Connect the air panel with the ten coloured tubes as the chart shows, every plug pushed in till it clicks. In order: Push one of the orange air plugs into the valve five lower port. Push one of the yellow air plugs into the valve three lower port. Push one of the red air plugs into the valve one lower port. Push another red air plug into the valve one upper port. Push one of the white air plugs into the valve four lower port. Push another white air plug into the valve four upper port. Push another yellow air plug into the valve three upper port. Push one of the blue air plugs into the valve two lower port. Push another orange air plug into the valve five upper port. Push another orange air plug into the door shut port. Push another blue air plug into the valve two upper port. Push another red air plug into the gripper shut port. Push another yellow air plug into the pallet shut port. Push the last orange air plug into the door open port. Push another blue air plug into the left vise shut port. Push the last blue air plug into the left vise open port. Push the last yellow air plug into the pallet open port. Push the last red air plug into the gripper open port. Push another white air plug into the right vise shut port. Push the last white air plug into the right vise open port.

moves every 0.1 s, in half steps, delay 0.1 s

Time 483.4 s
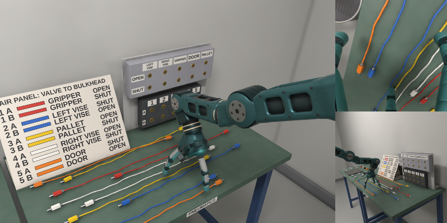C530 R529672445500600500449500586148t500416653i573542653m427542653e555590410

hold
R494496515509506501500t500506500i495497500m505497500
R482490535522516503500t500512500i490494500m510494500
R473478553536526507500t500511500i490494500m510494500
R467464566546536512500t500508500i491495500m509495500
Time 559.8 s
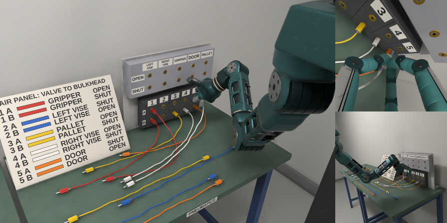C530 R541648539470561573568460561000t500488650i500500646m489506651e571636446

R480554536500484500500
R481554527
R483542518500500500500
R486522515
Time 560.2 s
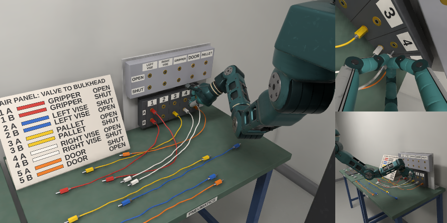C530 R536659546462561570561460568000t500488650i500500646m489506651e571629453

R492508509
R499504503t500515491i488493490m521488484
Rt500513493i490494493m518489487
hold
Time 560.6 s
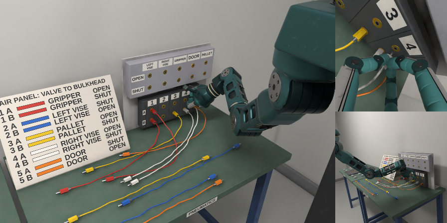C530 R535661548462561570561460568000t500488650i500500646m489506651e570628454

hold
R497498505499502498500
R495498510497502499500
R493498511497502499500
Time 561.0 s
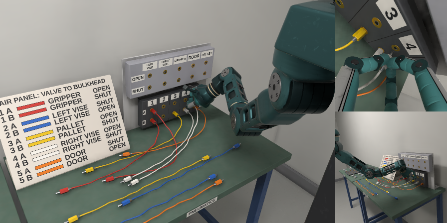C530 R535661548463561570562460568000t500488650i500500646m489506651e570628454

R495498510
R493500511
R491498511
hold
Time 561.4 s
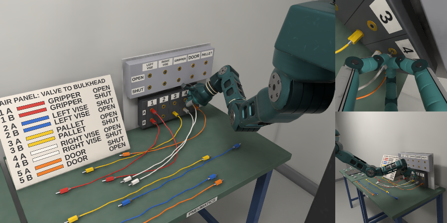C530 R534661551463562569562461568000t500488650i500500646m489506651e569625457

Rt500515492i489494491m520488486
Rt500517490i486492488m523487483
Rt500520488i484491486m525485480
Rt500521487i483490484m527485478
hold
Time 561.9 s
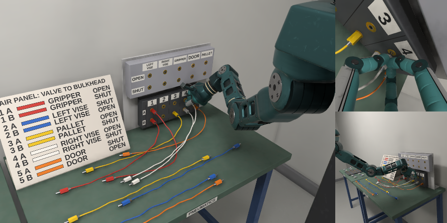C530 R533660551464562569562460568000t500488650i500500646m489506651e569624457

R497500503i482490484
R496500506
R493500511t500522486i482490483m528484477
R490500514
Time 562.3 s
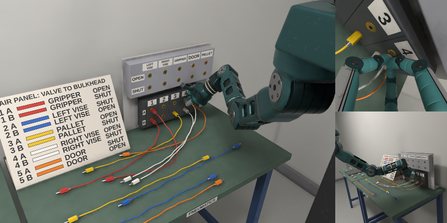C530 R533660551464562569562461568000t500488650i499500646m489506651e569624458

R490502514
R490500514
R489502516
R485502520
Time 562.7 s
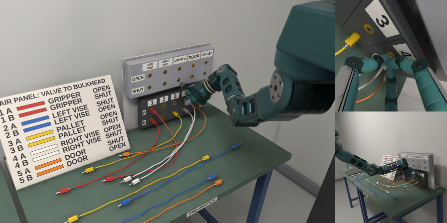C530 R533660552464563569562461568001t500488650i499499645m489506651e568622459

R484502522
R482502523
R484504522
R487504519
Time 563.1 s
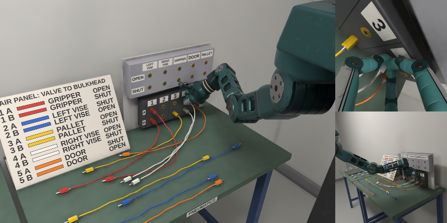C530 R531660554464563569562461568001t500488650i498499644m489506651e568620461

Ri484491486
hold
hold
R491504511t500519488i487492489m525485480
R496502506t500509495i499499499m514492491
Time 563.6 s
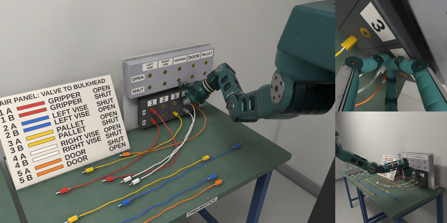C530 R531660554464563569562461568002t500488650i498499644m489506651e568619462

R500502500t500497501i514508507m499500500
R504502494t500492503i519511509m494504502
R510502484505492503500t500491503i522513509m493504502
R516504478508484506500t500493502i522513508
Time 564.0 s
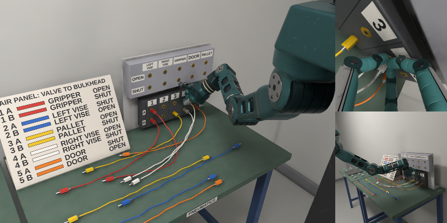C530 R532661553463562569562460568005t500485651i502501646m487507651e568622460

R518508477508482506500t500498500i518510505
R518510477506486504500i507504502
R512508486503492503500t500501500i497498499
R504502494t500501500i494496499m501500500
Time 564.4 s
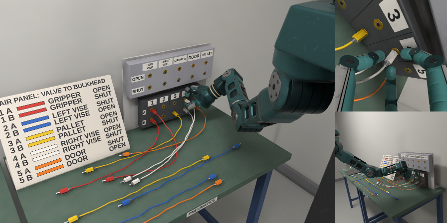C530 R535662549454557568556459572030t500479653i524514654m482510653e572626456

Ri494497499
Ri497498499
R500500500t500503500i496498499m503498500
Rt500506500i494497500m505497500
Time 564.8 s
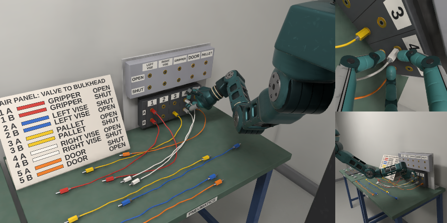C530 R535662548453556568555459573024t500480653i518510653m483510653e573626456

R499500503i495497500
Rt500506500i495497500m505497500
Rt500504499i495497498m505497498
R497500503t500511495i486492492m514492492
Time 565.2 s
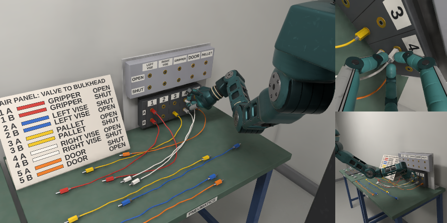C530 R535662548453556568555459573012t500486653i513507653m488507653e572626456

R494500506t500501500i499499500m501499500
R492498509i502501501
R490500514t500504498i498499499m505497498
R489500516t500506497i495497497m507496496
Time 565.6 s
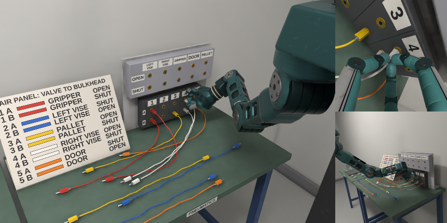C530 R535662548453556568555459573006t500488653i509505651m490506652e572625457

R485498520
R482498523
R482500523
R482500523
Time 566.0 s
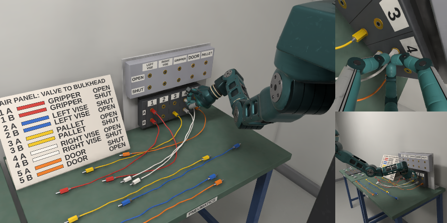C530 R534662550453557567555459573004t500488652i507504650m490506651e572623458

R481500525
hold
R494508508500500500500
hold
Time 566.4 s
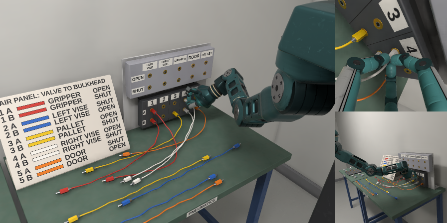C530 R534662550453557567555460573004t500488652i507504650m490506651e572622459

hold
R492506509500500500500
hold
hold
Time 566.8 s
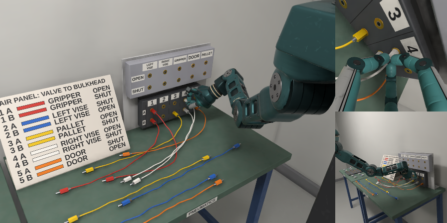C530 R534662550453558567555460573004t500488652i507504650m490506651e572623459

R497506505
R503506497t500501499i501501500m502499499
R504506494t500489500i512507502m490506501
R508506491t500481500i521512502m481511501
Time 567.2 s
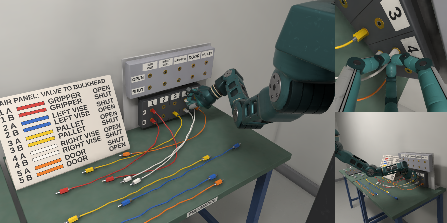C530 R535662549453557567554459573004t500488652i507504650m491505651e572624458

R510502486t500479501i521512502m481511502
R517496480i513508501m487507501
R526484464
R535476446500504500500t500499500
